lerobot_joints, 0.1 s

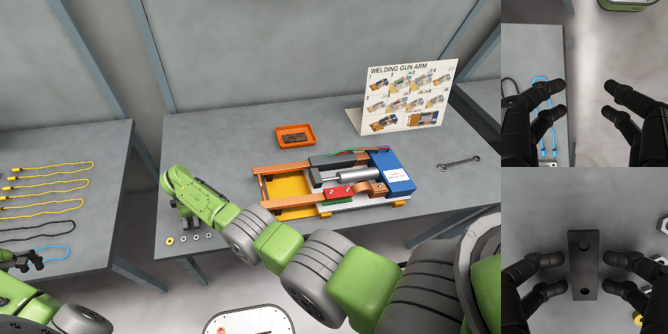R joints -39 38 8 31 153 92 11, 499 144 -11, 0 0 -100, -100 -1 0, 40, tips 18 -28 131, 18 28 131, -18 28 130, -18 -28 131. L joints 56 -16 68 62 61 -149 5, 304 533 164, 0 0 -100, -100 -1 0, 45, tips 19 31 146, 18 -31 146, -18 -31 147, -18 31 146. Torso joints 816. Base. Head -9 54. Camera 105 -7 820, 57 -9 -81, -15 -99 0
{"right_j1.pos": -39.2, "right_j2.pos": 38.1, "right_j3.pos": 7.5, "right_j4.pos": 31.4, "right_j5.pos": 152.6, "right_j6.pos": 91.8, "right_j7.pos": 11.4, "right_grip.pos": 32, "right_thumb_x.pos": 18.4, "right_thumb_y.pos": -28.2, "right_thumb_z.pos": 130.9, "right_index_x.pos": 18.4, "right_index_y.pos": 27.6, "right_index_z.pos": 130.7, "right_middle_x.pos": -18.4, "right_middle_y.pos": 28.0, "right_middle_z.pos": 130.5, "right_ring_x.pos": -18.4, "right_ring_y.pos": -27.8, "right_ring_z.pos": 130.5, "left_j1.pos": 56.5, "left_j2.pos": -16.5, "left_j3.pos": 67.5, "left_j4.pos": 62.1, "left_j5.pos": 61.1, "left_j6.pos": -149.0, "left_j7.pos": 5.3, "left_grip.pos": 36, "left_thumb_x.pos": 18.6, "left_thumb_y.pos": 30.7, "left_thumb_z.pos": 146.1, "left_index_x.pos": 18.4, "left_index_y.pos": -30.7, "left_index_z.pos": 146.4, "left_middle_x.pos": -18.4, "left_middle_y.pos": -30.7, "left_middle_z.pos": 146.6, "left_ring_x.pos": -18.4, "left_ring_y.pos": 30.6, "left_ring_z.pos": 146.4, "t1.pos": 815.8, "forward.pos": 0.0, "left.pos": 0.0, "turn_left.pos": 0.0, "pan.pos": -8.7, "tilt.pos": 54.4}

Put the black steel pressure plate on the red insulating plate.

{"right_j1.pos": -39.2, "right_j2.pos": 38.3, "right_j3.pos": 6.9, "right_j4.pos": 31.1, "right_j5.pos": 153.0, "right_j6.pos": 90.7, "right_j7.pos": 11.8, "right_grip.pos": 32, "right_thumb_x.pos": 18.4, "right_thumb_y.pos": -28.3, "right_thumb_z.pos": 130.9, "right_index_x.pos": 18.4, "right_index_y.pos": 27.7, "right_index_z.pos": 131.2, "right_middle_x.pos": -18.4, "right_middle_y.pos": 28.0, "right_middle_z.pos": 131.0, "right_ring_x.pos": -18.4, "right_ring_y.pos": -27.9, "right_ring_z.pos": 131.0, "left_j1.pos": 56.5, "left_j2.pos": -16.5, "left_j3.pos": 67.6, "left_j4.pos": 62.1, "left_j5.pos": 61.2, "left_j6.pos": -149.0, "left_j7.pos": 5.3, "left_grip.pos": 36, "left_thumb_x.pos": 18.6, "left_thumb_y.pos": 30.7, "left_thumb_z.pos": 146.1, "left_index_x.pos": 18.4, "left_index_y.pos": -31.6, "left_index_z.pos": 146.3, "left_middle_x.pos": -18.4, "left_middle_y.pos": -31.5, "left_middle_z.pos": 146.5, "left_ring_x.pos": -18.4, "left_ring_y.pos": 30.6, "left_ring_z.pos": 146.3, "t1.pos": 815.8, "forward.pos": 0.0, "left.pos": 0.0, "turn_left.pos": 0.0, "pan.pos": -8.7, "tilt.pos": 54.4}
